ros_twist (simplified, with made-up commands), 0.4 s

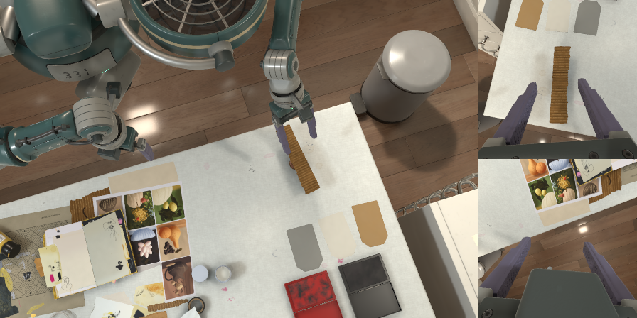R 295 30 1008, -1 3 -100, -46 -89 -3, 80. L 352 401 905, 48 12 -87, 25 -97 0, 62. Camera 624 171 1990, -24 7 -97, 30 96 0

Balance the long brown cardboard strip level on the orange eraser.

finished: true
